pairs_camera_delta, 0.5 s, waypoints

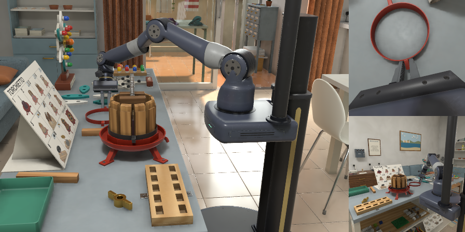R -314 -41 1730, 2 99 -14, -100 1 -10, 16. Base. Camera 587, 2 -94 -35

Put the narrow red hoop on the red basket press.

position x=+1 y=-14 z=-5 rotation rx=-0.3 ry=+0.0 rz=-0.2 grip=-16 | base forward=+0 left=+0 turn_left=+0.0
